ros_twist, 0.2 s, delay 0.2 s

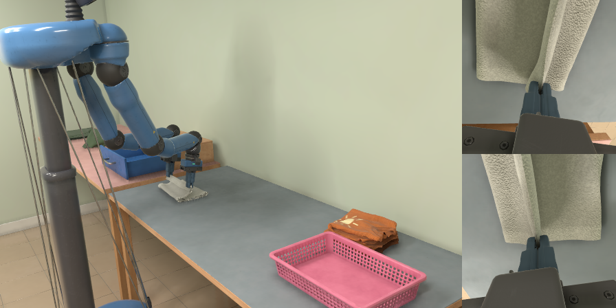R 466 35 68, -19 -1 -98, 98 1 -19, 5. L 468 264 68, -19 -1 -98, -98 0 19, 4. Base. Camera -452 -1856 759, 51 82 -25, 84 -54 -6

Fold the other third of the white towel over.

right_twist: {linear: {x: 0.042, y: -0.004, z: -0.038}, angular: {x: 0.00, y: 0.05, z: 0.00}}
right_gripper: {position: 0.000}
left_twist: {linear: {x: 0.037, y: -0.004, z: -0.038}, angular: {x: -0.01, y: 0.03, z: 0.00}}
left_gripper: {position: 0.000}
cmd_vel: {linear: {x: 0.000, y: 0.000}, angular: {z: 0.00}}
